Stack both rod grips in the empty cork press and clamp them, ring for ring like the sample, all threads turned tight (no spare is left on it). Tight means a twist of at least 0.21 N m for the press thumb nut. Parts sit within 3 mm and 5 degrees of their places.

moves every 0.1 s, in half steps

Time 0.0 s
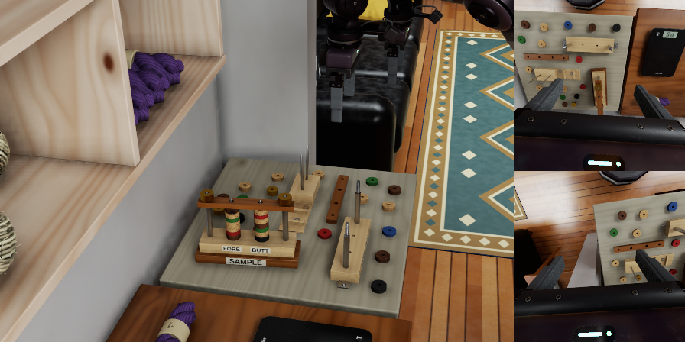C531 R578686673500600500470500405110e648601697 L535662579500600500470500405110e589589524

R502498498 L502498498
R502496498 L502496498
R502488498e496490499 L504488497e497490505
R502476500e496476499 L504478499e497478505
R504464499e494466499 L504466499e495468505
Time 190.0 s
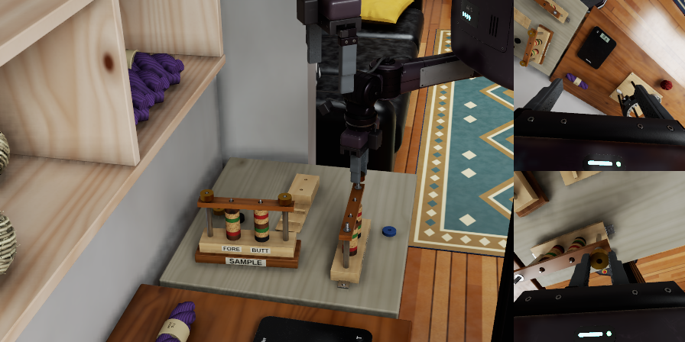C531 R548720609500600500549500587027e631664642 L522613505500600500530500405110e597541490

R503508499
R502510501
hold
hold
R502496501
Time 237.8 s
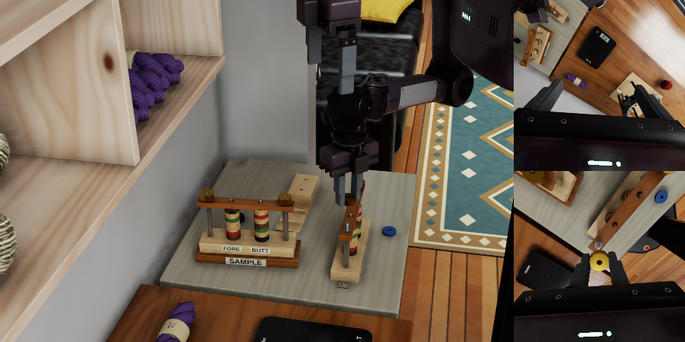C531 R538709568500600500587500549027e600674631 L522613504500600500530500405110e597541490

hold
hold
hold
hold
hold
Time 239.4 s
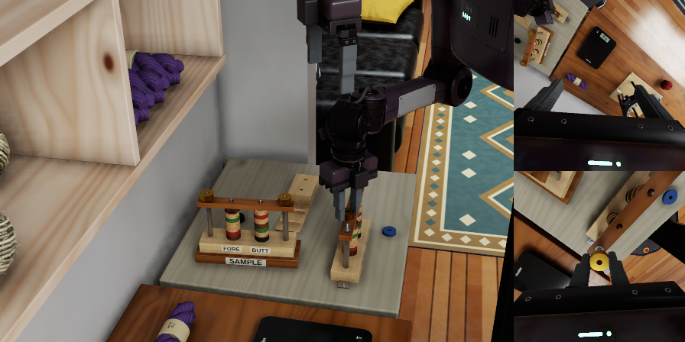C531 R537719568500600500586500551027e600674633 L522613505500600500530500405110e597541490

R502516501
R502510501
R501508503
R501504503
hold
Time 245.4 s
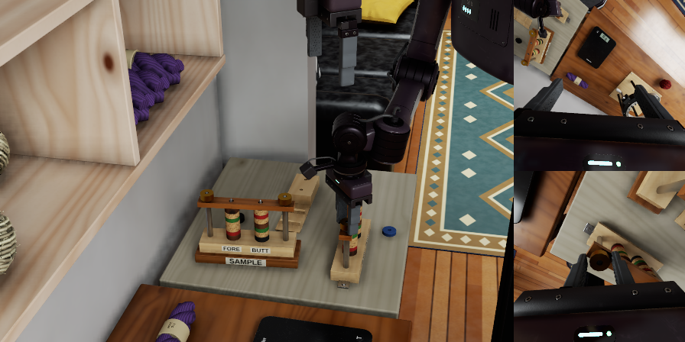C531 R537724567500600500462500593037e582670632 L522610505500600500530500405110e597538490

R502498501500396500500
R503498503500392500500
R503498503500392500500
R501498503500390500500
R501500503500390500500
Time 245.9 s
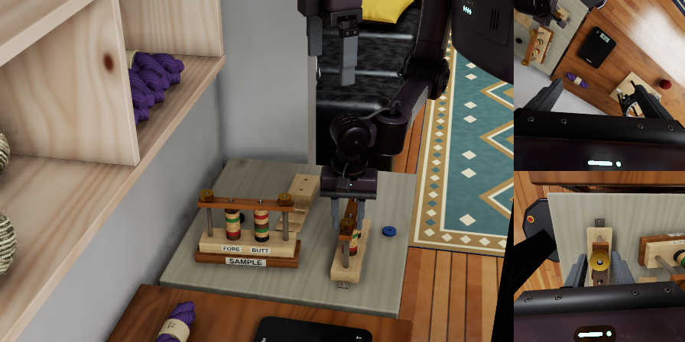C531 R538724567500600501400500505037e588671635 L522610505500600500530500405110e597538490

R501500503498392499500
R502500501498392499500
R502498501499392502500
R502498501499392502500
R501498503500390500500
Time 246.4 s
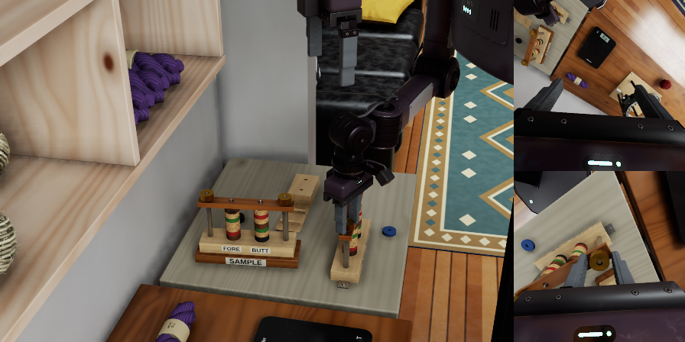C531 R538724567499600500444500417037e594671637 L522610505500600500530500405110e597538490

R502498501500390500500
R502500501500392500500
R502500501500392500500
R502498501500390500500
R501498503500390500500
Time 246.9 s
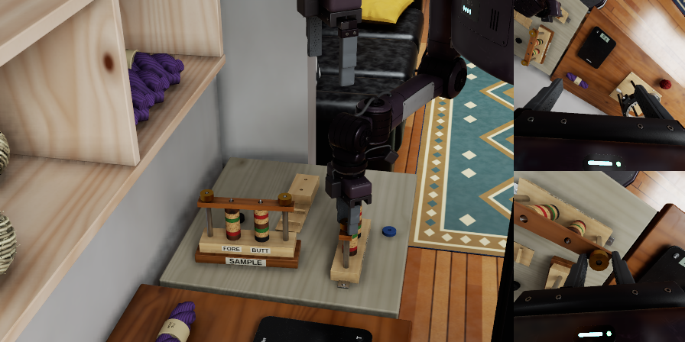C531 R538724567500600500544500410037e597671636 L522610505500600500530500405110e597538490

R501500503500392500500
R502500501500392500500
R502498501500390500500
R502498501500390500500
R502500501500392500500
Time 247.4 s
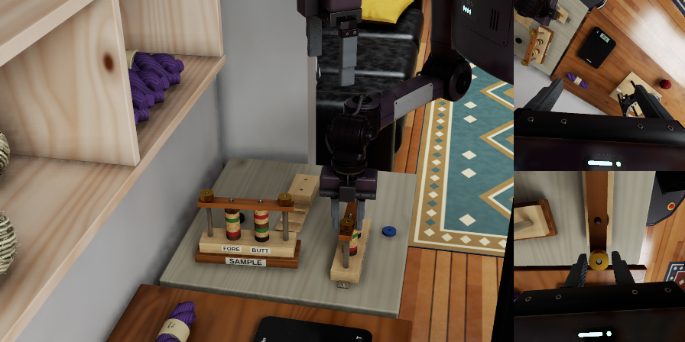C531 R538724567500600500600500492037e599671633 L522610505500600500530500405110e597538490

R501500503502392501500
R501498503500390500500
R502498501500392500500
R502500501500392500500
R502500501500390500500
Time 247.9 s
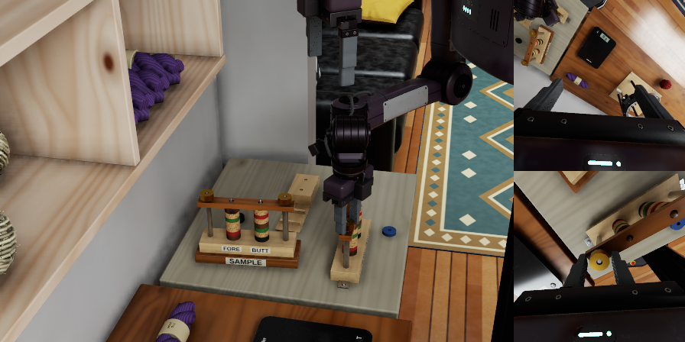C531 R537724567500600500558500582037e598671628 L522610505500600500530500405110e597538490

R501498503500390500500
R501498503500392500500e492498479
R501498503500392500500
R502498501500392500500e494500489
R502500501500390500500e494500498
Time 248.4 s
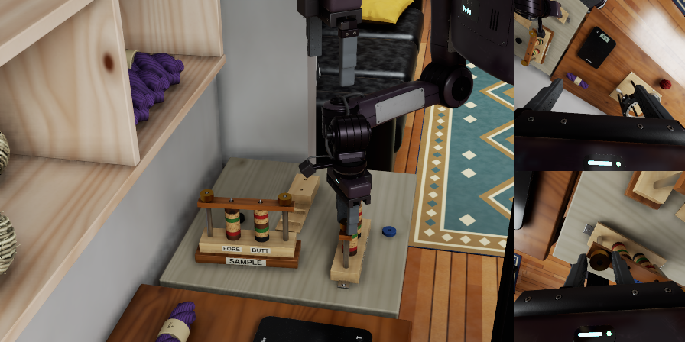C531 R537724567500600500459500591037e597670623 L522610505500600500530500405110e597538490

R503500503500390500500e496500500
R501498503500394500500e494500498
R501498503500428500500
hold
R502498501500496500500
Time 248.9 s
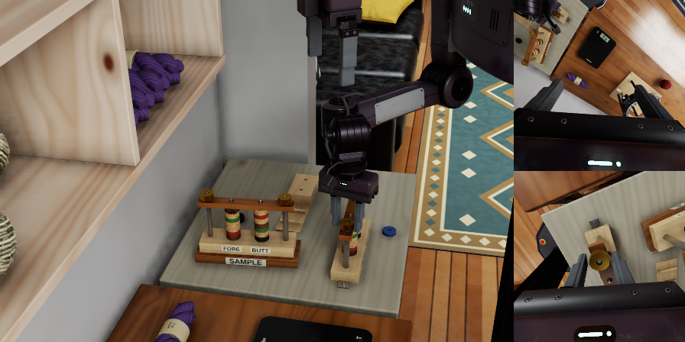C531 R537724567500600500413500549037e597670622 L522610505500600500530500405110e597538490

hold
R502500501500500500463
hold
hold
hold
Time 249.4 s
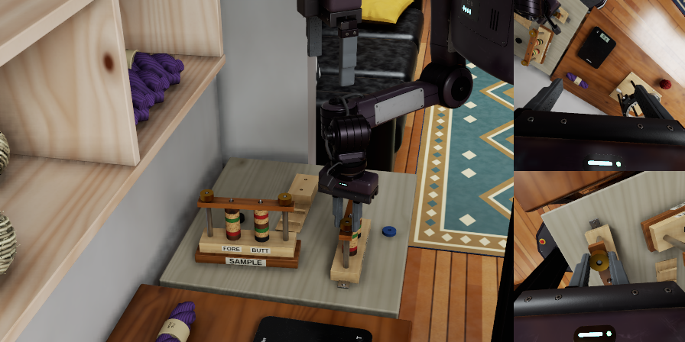C531 R537724567500600500413500549027e596670622 L522610505500600500530500405110e597538490

R502498501499504502500
R502498501499538502500
R502498501500580500500
R502498501500604500500
R502498501499608502500
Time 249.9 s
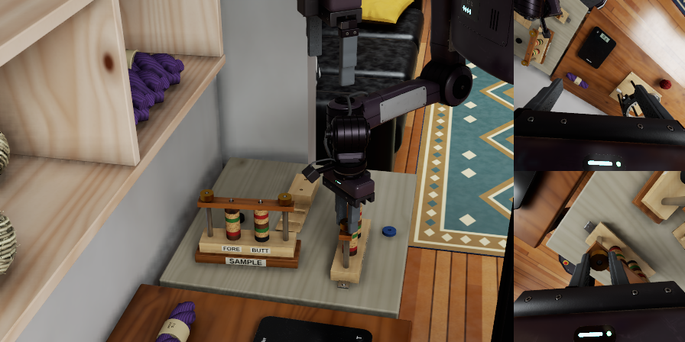C531 R537724567500600500457500590027e597671626 L522610505500600500530500405110e597538490

R502498501499608502500
R502498501500610500500
R502498501500610500500
R502498501499608502500
R502498501499610502500
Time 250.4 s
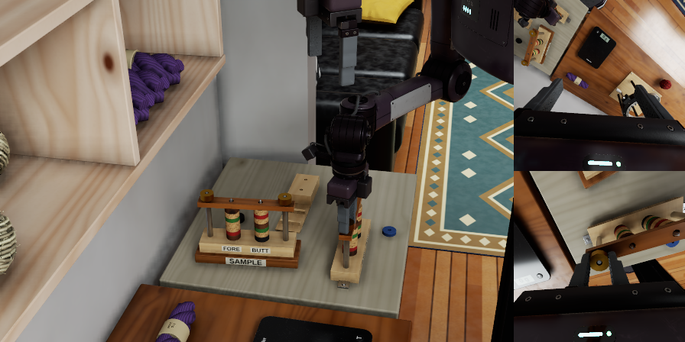C531 R537724567500600500556500583027e599671632 L522610505500600500530500405110e597538490

R502498501500610500500
R502498501500608500500
R502498501499608502500
R502498501499610502500
R502498501500610500500
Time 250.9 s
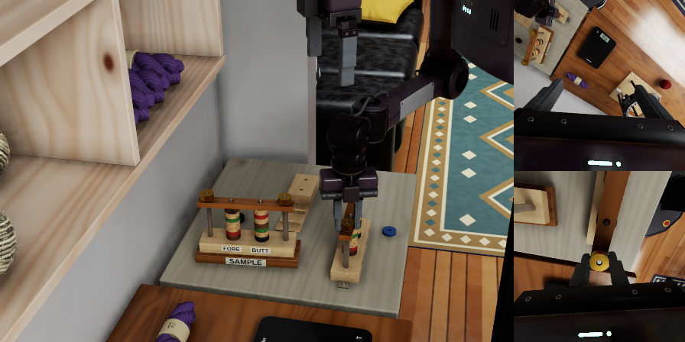C531 R537725568500600500600500493027e598671635 L522610505500600500530500405110e597538490

R502498501500608500500
R502498501500608500500
R502498501500608500500
R502498501500608500500
R502498501500610500500
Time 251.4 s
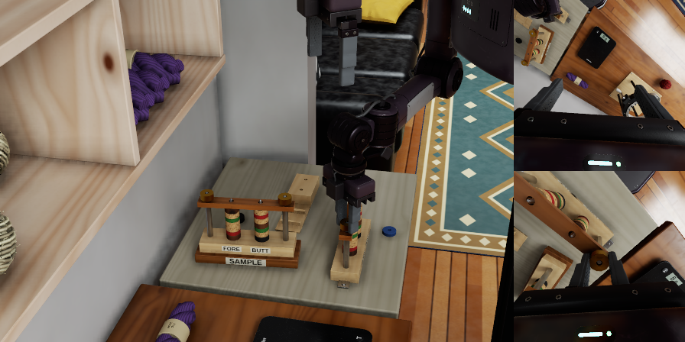C531 R538725567500600500545500411027e595671637 L522610505500600500530500405110e597538490

R502498501500610500500
R502498501500610500500
R502498501500608500500
R502498501500608500500
R502498501500610500500e470498485
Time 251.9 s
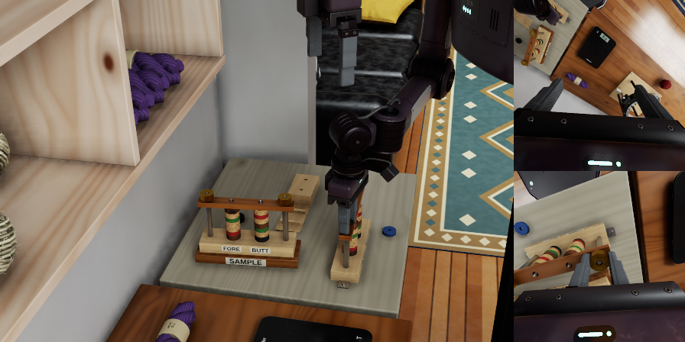C531 R538725567500600500446500416027e591671635 L522610505500600500530500405110e597538490

R502498501500610500500
R502498501500608500500
R502498501500608500500e482498486
R502498501500610500500e493500491
R502498501500610500500e498500495
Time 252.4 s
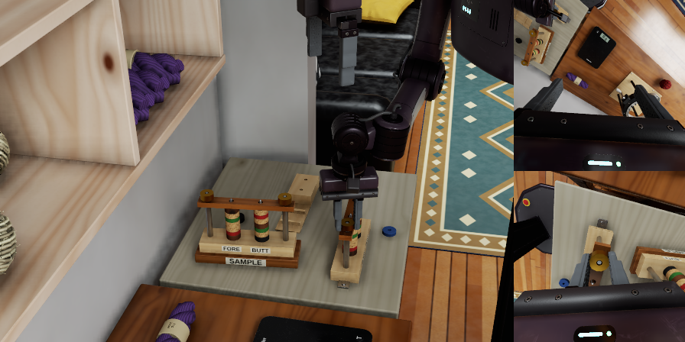C531 R537725567500600500400500493027e585670633 L522610505500600500530500405110e597537490

R502498501500610500500e500500496
R502500501500608500500e500500496
R502500501500610500500e500500496
R502500501500610500500
R502500501500606500500e494500493
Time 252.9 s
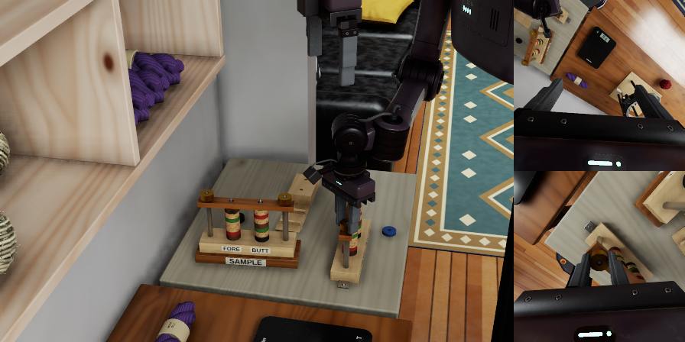C531 R537725567500600500452500588027e584670632 L522610505500600500530500405110e597538490

R502500501500572500500
R502498501500530500500
hold
hold
R502498501500498500510
hold
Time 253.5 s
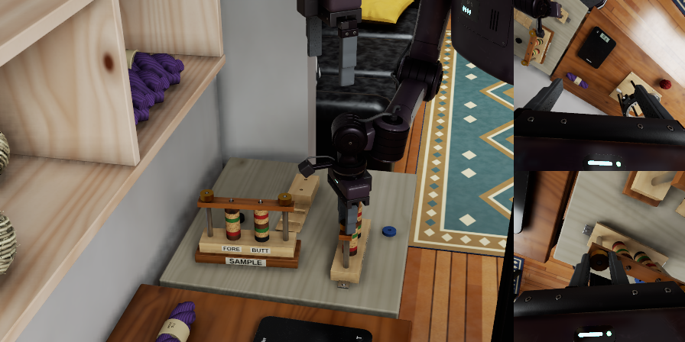C531 R537725567500600500473500596027e584670632 L522610505500600500530500405110e597538490

hold
hold
R503500503
R503500503
Re495498491
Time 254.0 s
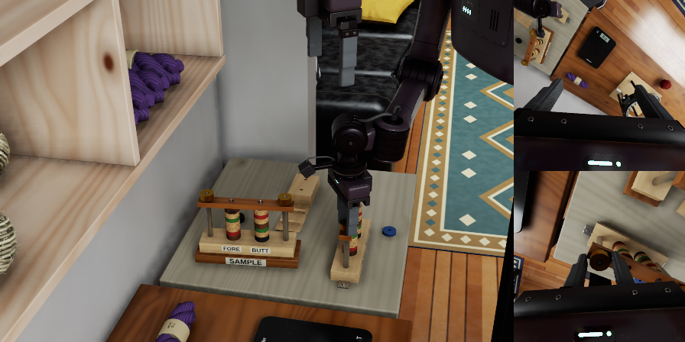C531 R538725567500600500473500596037e584670633 L522610505500600500530500405110e597538490

hold
R502498501500472500500e492498492
R502498501500428500500
R499498502500400500500
R501498503500392500500
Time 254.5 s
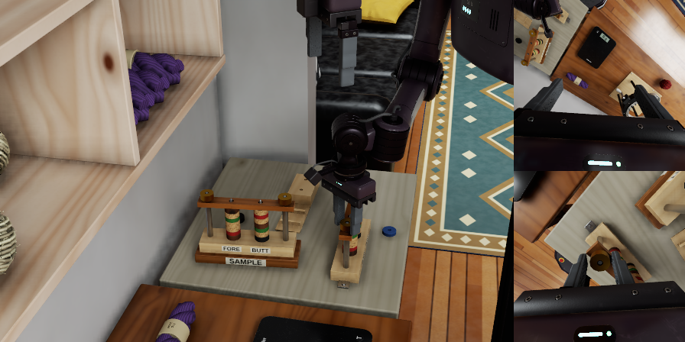C531 R537725567500600500433500574037e585670633 L522610505500600500530500405110e597538490

R503498503499390502500
R502498501497390501500
R501500503500390500500
R502500501500390500500
R502498501500392500500
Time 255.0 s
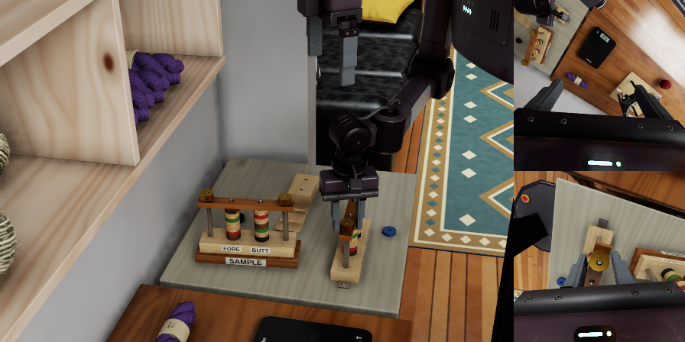C531 R537725567500600500402500479037e591671636 L522610505500600500530500405110e597538490

R502498501500392500500
R501500503500390500500
R501498503500390500500
R502498501500392500500
R502500501500392500500
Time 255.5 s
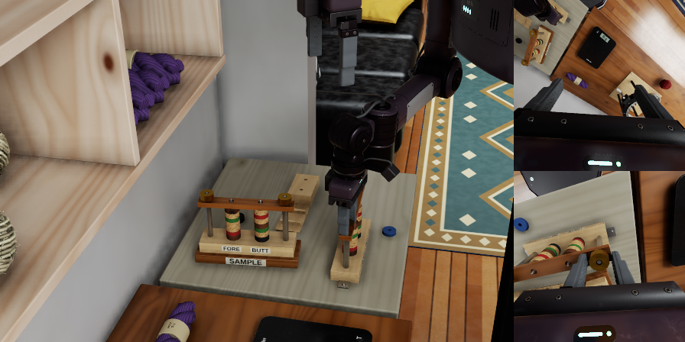C531 R537725567500600500468500405037e595671637 L522610505500600500530500405110e597538490

R502498501500392500500
R501498503500392500500
R501500503500390500500
R502500501500390500500
R502498501500392500500
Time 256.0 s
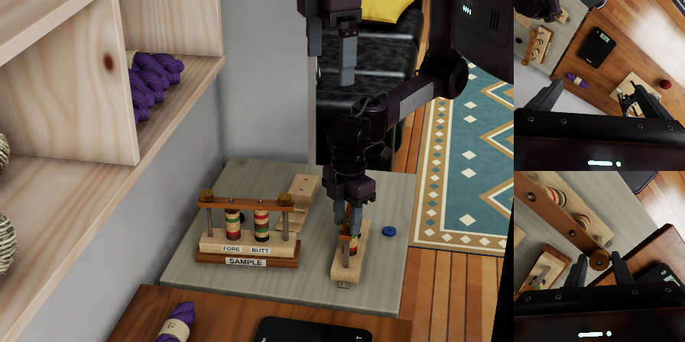C531 R537725567499600500566500425037e598671635 L522610505500600500530500405110e597538490

R502498501500392500500
R502500501500390500500
R502500501500390500500
R501498503502392501500
R501498503500392500500
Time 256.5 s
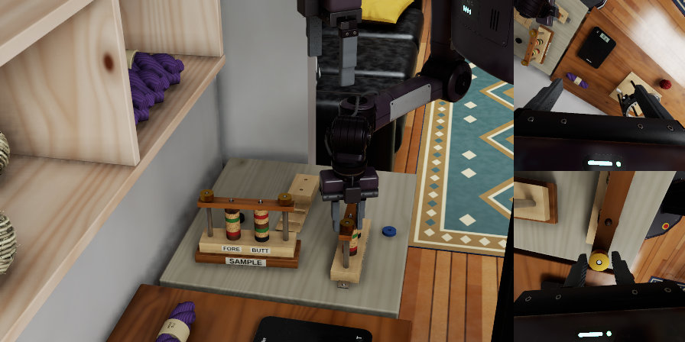C531 R538725567500600500600500508037e598671631 L522610505500600500530500405110e597538490

R502498501500392500500
R504500502500390500500
R501498503500390500500
R501498503500392500500
R502498501500392500500
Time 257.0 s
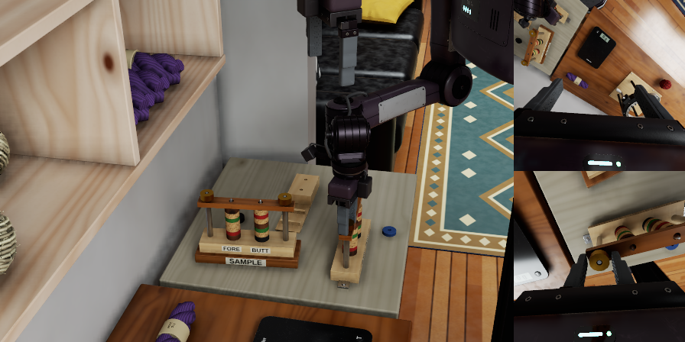C531 R537725567500600500534501594037e597671625 L522610505500600500530500405110e597538490

R502500501502392501500e492500488
R502500501500390500500e494500499
R503500503500390500500e496500498
R501498503500390500500e496500498
R501498503500392500500e494500498
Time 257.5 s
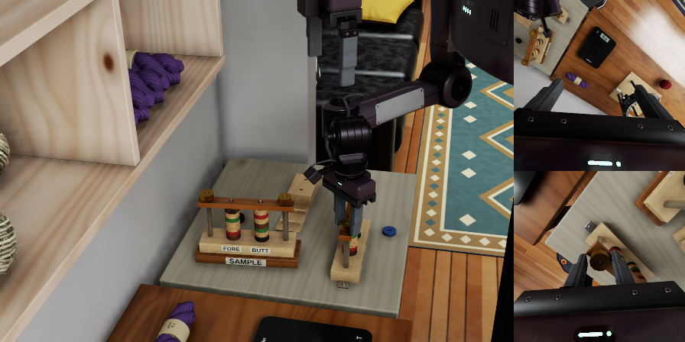C531 R538725567500600500436500577037e596671624 L522610505500600500530500405110e597538490

R502498501500420500500
R502498501500464500500
R501500503500492500500
hold
hold
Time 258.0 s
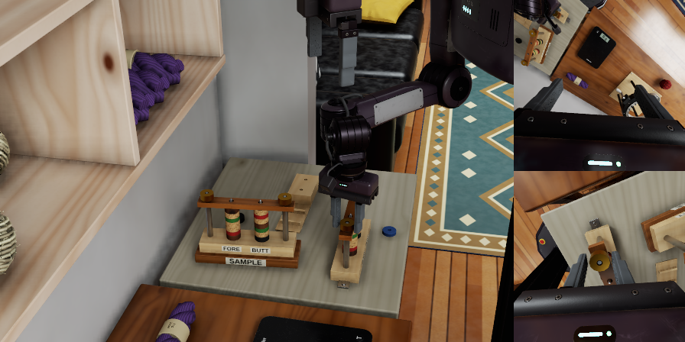C531 R537725567500600500413500549037e596670623 L522610505500600500530500405110e597538490

hold
R502498501500500500463
hold
hold
hold
hold
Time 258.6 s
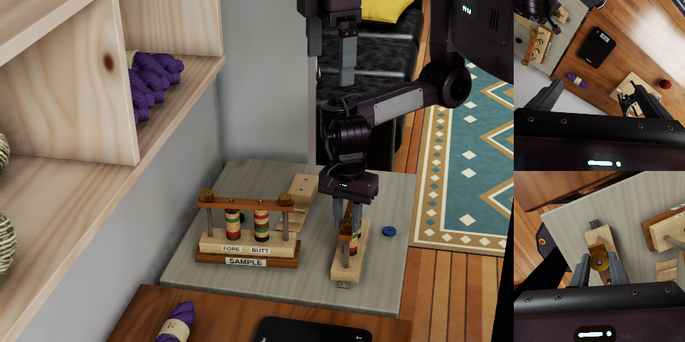C531 R537725567500600500413500549027e596670623 L522610505500600500530500405110e597538490

hold
R502498501499510502500
R502500501499550502500
R502500501497590501500
R504500502499608502500
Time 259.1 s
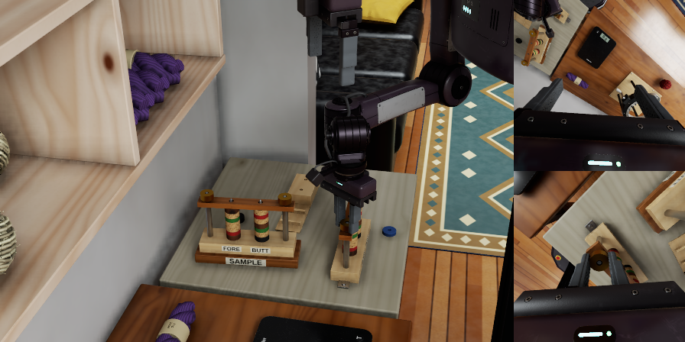C531 R537725567500600500444500583027e597670625 L522610505500600500530500405110e597537490

R504500502499610502500
R504500502499610502500
R504500502499610502500
R502500501499612502500
R502500501499612502500
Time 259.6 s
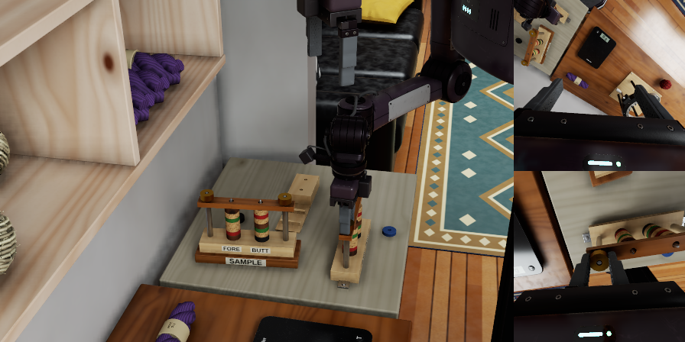C531 R537725567500600500543500590027e598671631 L522610505500600500530500405110e597538490

R502500501499610502500
R502500501499610502500
R502500501500610500500
R502500501500610500500
R502500501500610500500
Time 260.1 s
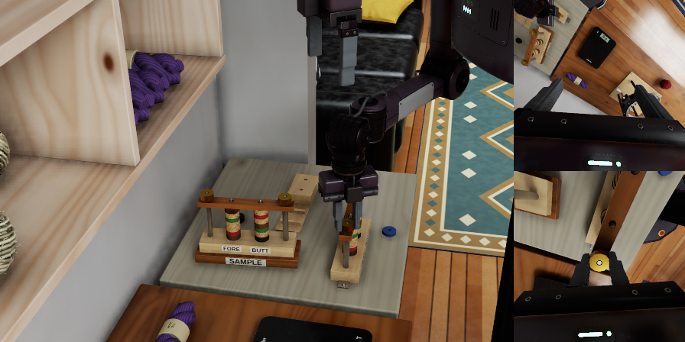C531 R537725568500600500600500508027e598671635 L522610505500600500530500405110e597538490

R502500501500610500500
R502500501500608500500
R502500501500608500500
R502500501500610500500
R502500501500610500500
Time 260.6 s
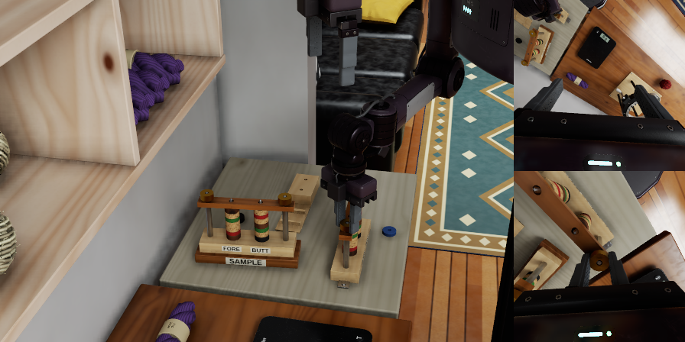C531 R538725567500600500558500418027e596671636 L522610505500600500530500405110e597538490

R502500501500608500500
R502500501500608500500e473500491
R502500501500610500500
R502500501500610500500
R502500501500610500500
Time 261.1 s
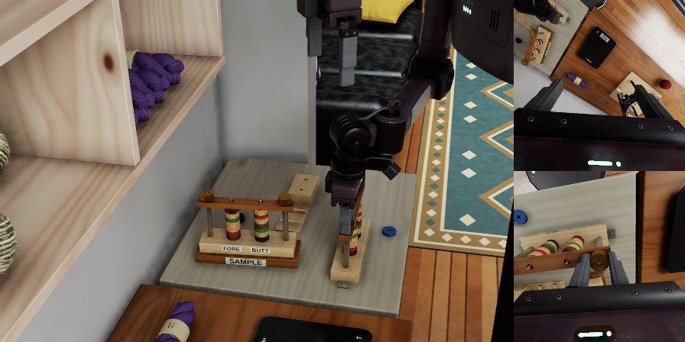C531 R538725567500600500459500409027e590671635 L522610505500600500530500405110e597538490

R502500501500608500500
R502500501500608500500
R502500501500610500500
R502500501500610500500e493500491
R501500503500608500500e505502498
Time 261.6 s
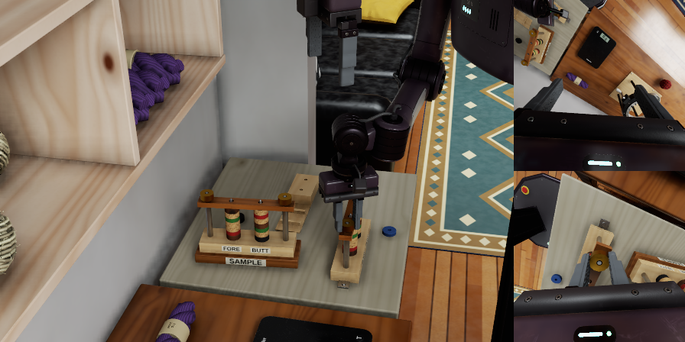C531 R537725567500600500401500489027e585670633 L522610505500600500530500405110e597538490

R501500503500608500500e504500495
R501500503500610500500e502500494
R502500501500610500500e500500496
R502500501500610500500e498500495
R502500501500610500500
